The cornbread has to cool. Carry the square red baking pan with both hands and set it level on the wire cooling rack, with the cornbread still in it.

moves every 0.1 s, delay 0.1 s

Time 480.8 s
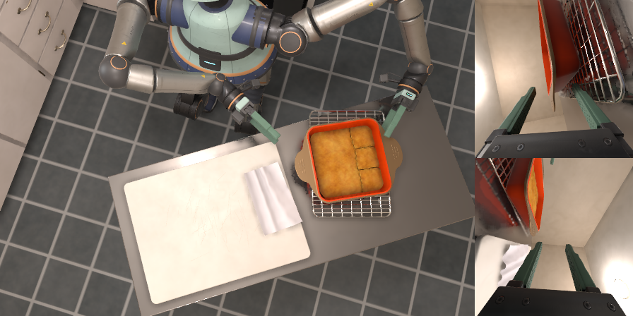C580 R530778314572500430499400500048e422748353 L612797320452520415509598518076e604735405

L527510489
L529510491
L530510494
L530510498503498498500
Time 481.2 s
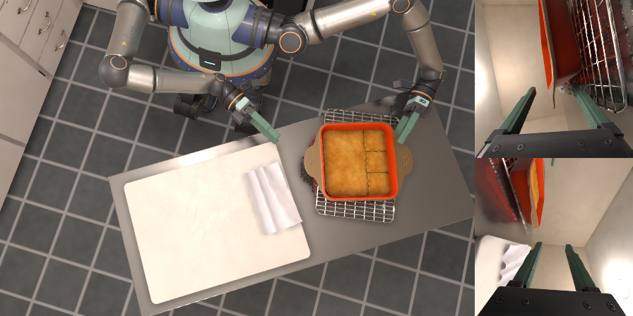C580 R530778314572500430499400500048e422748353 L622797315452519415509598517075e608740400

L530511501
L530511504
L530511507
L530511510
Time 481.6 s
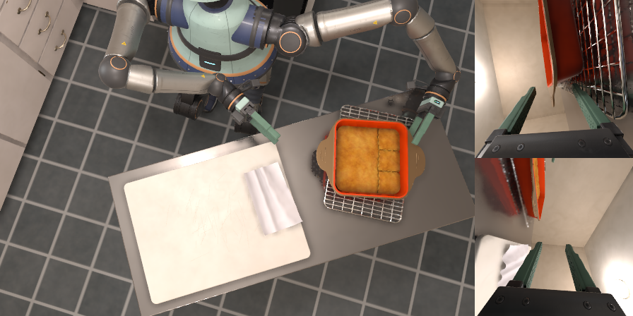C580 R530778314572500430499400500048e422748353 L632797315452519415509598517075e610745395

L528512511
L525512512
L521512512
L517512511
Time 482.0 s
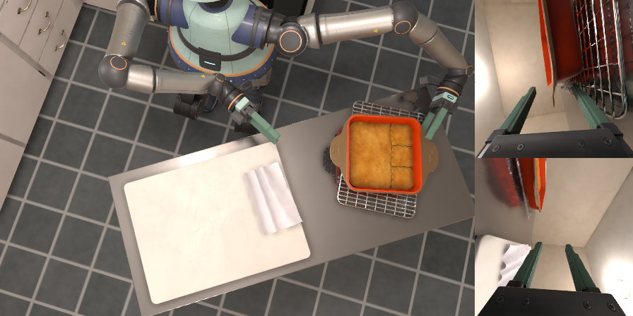C580 R530778314572500430499400500048e422748353 L642797319452519414509598516075e613752392

L514512508
L510512505
L506512503
hold
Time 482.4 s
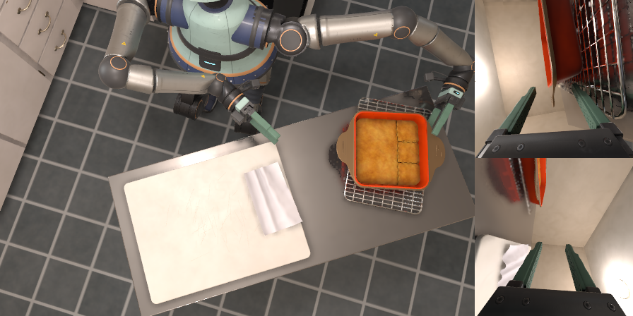C580 R530778314572500430499400500048e422748353 L646797322452518414509598516074e613755391

hold
L505503502
L506495504
L511491516
L514488526
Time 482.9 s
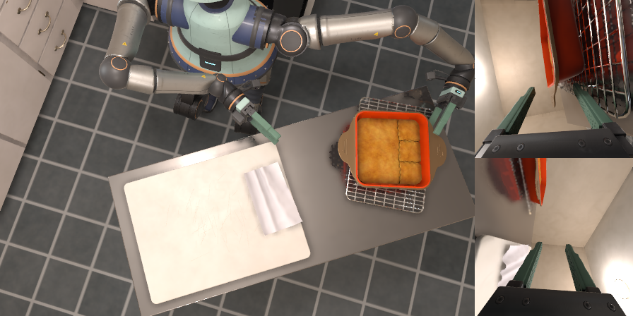C580 R530778314572500430500400500048e422748353 L647796322453521414509598519080e613753392

L517483532
L517479531
L513472525
L508470517
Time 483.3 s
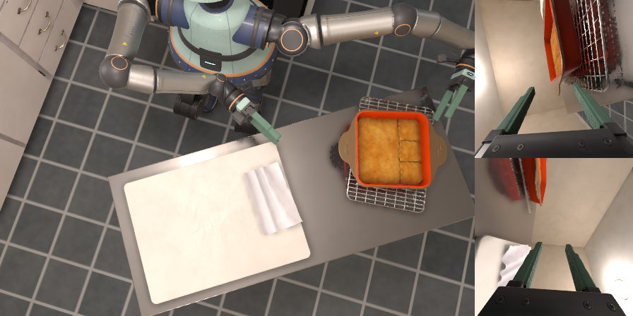C580 R530778314572500430500400500048e422748353 L654789335454523414510597520080e613755394

L505474511
L504482508e502506504
L503491505
hold
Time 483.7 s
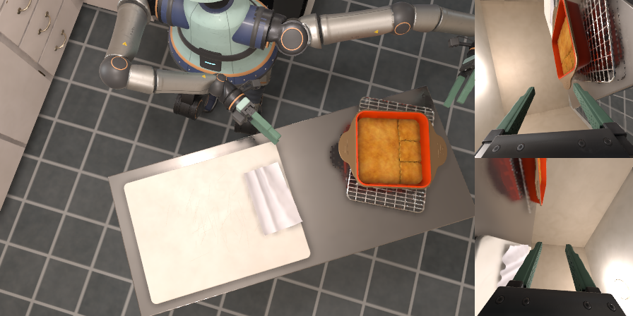C580 R530778314572500430500400500048e422748353 L657778340454523414510597521080e614757396

L499500499500501499500
hold
L500500500500500500500
hold
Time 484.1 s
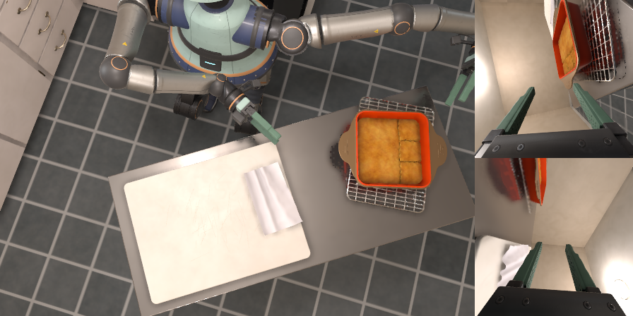C580 R530778314572500430500400500048e422748353 L657777341453523415511597521080e614757396

hold
hold
hold
hold
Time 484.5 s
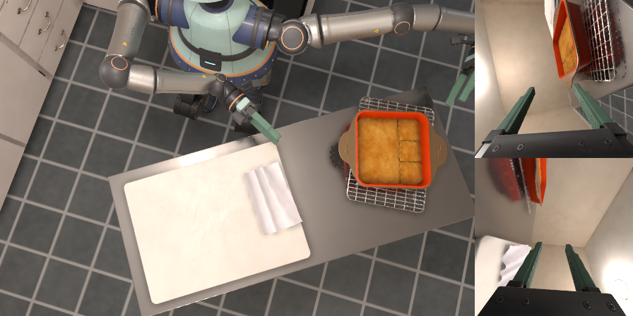C580 R530778314572500430500400500048e422748353 L657777341454523415511597521080e614757396

hold
hold
hold
hold
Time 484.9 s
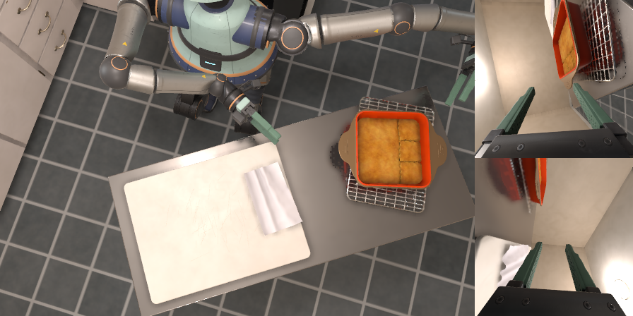C580 R530778314572500430500400500048e422748353 L657777341454523415511597521080e614757396

done
